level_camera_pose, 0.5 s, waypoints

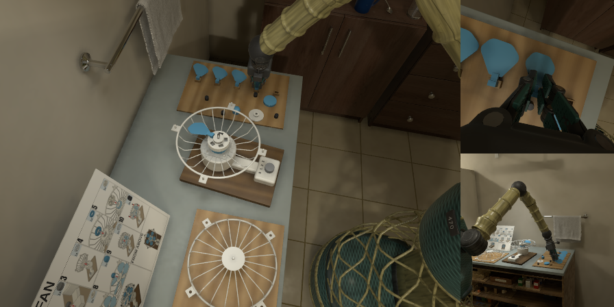R 143 890 850, 7 95 31, 98 -1 -18, 13. Base. Camera 939, 3 86 50, 100 -4 0
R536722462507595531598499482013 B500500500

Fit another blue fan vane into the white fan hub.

R536714462507595531598499482000
